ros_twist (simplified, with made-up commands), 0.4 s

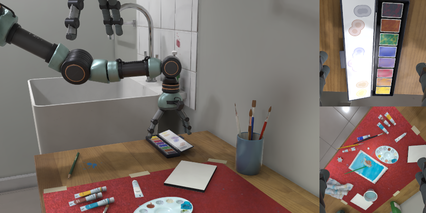R 623 14 432, 0 0 -100, 0 100 0, 126, tips 0 -75 146, 12 74 147, -12 74 147. L 585 516 54, -2 -2 -100, -69 -72 3, 126, tips 0 75 145, 12 -74 146, -12 -74 146. Camera 997 -563 462, -37 89 -26, 92 38 0

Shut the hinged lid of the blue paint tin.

right_twist: {linear: {x: 0.000, y: 0.000, z: 0.000}, angular: {x: 0.00, y: 0.00, z: 0.00}}
right_gripper: {position: 0.126}
right_thumb: {thumb_x: 0.000, thumb_y: 0.000, thumb_z: 0.000}
right_index: {index_x: 0.000, index_y: 0.000, index_z: 0.000}
right_middle: {middle_x: 0.000, middle_y: 0.000, middle_z: 0.000}
left_twist: {linear: {x: -0.001, y: 0.003, z: -0.014}, angular: {x: 0.00, y: 0.00, z: 0.00}}
left_gripper: {position: 0.126}
left_thumb: {thumb_x: 0.000, thumb_y: -0.005, thumb_z: 0.000}
left_index: {index_x: 0.000, index_y: 0.003, index_z: 0.000}
left_middle: {middle_x: 0.000, middle_y: 0.003, middle_z: 0.000}
